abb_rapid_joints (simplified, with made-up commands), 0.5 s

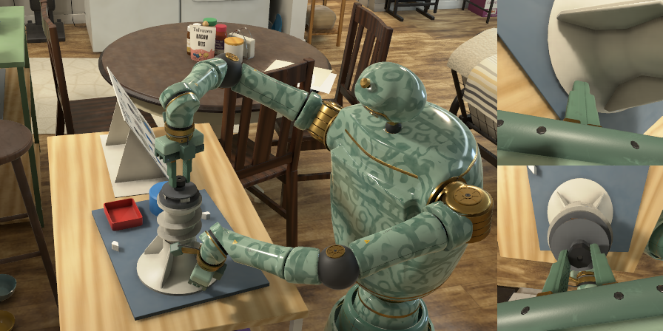R joints 133 43 -108 89 -106 115 -90, 543 -253 288, 0 0 -100, -99 -11 0, 29. L joints 89 -5 -94 59 111 -66 32, 540 -154 38, 0 -45 -90, -74 -61 30, 0. Torso joints 233. Base. Camera 1144 952 1126, -48 -72 -51, -85 53 5
T_ROB_R: MoveAbsJ [132.7,42.8,-107.7,89.4,-106.4,114.7,-90.4], v10, fine, tool0;
T_ROB_R: g_MoveTo 29.1;
T_ROB_L: MoveAbsJ [89.2,-5.2,-94.5,59.2,110.7,-66.4,31.8], v10, fine, tool0;
T_ROB_L: g_MoveTo 0.0;
Set_torso [232.8];
Set_base [0.0,0.0,0.0];

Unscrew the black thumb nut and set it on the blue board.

T_ROB_R: MoveAbsJ [135.4,42.0,-111.7,89.2,-102.7,111.8,-156.7], v40, fine, tool0;
T_ROB_R: g_MoveTo 25.6;
T_ROB_L: MoveAbsJ [88.7,-5.6,-94.6,58.5,110.5,-66.3,31.3], v10, fine, tool0;
Set_base [0.2,0.0,0.0];
